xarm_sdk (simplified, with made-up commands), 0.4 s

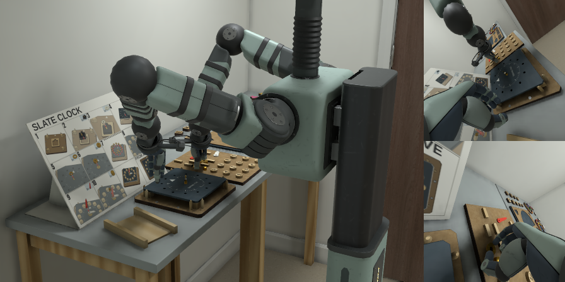R 464 -188 18, 0 0 -100, 50 -86 0, 8, tips 15 24 90, 15 53 91, 5 37 58, -8 34 53. L 407 111 110, 1 0 -100, -42 91 0, 21, tips 12 -23 104, 17 -56 105, 3 -56 105, -11 -56 102. Base. Camera -424 1337 741, 45 -83 -34, -88 -48 0
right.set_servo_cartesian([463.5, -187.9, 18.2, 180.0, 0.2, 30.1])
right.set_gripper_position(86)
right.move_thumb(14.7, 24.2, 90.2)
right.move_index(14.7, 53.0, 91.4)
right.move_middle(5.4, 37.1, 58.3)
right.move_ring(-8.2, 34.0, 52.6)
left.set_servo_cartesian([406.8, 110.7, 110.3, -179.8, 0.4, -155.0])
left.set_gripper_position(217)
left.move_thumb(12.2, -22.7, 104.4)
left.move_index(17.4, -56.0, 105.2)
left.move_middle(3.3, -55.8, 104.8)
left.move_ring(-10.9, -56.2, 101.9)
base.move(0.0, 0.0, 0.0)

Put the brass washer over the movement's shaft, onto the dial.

right.set_servo_cartesian([463.2, -184.4, 54.6, 180.0, 0.3, 34.6])
right.set_gripper_position(0)
right.move_thumb(14.2, 26.7, 89.0)
right.move_index(14.9, 48.8, 89.7)
right.move_middle(5.4, 37.1, 55.3)
right.move_ring(-8.2, 34.0, 49.8)
left.set_gripper_position(215)
left.move_thumb(12.4, -23.1, 104.4)
left.move_index(17.4, -56.3, 105.3)
left.move_middle(3.3, -55.9, 104.8)
left.move_ring(-10.9, -55.8, 101.9)
base.move(-0.1, 0.0, 0.0)
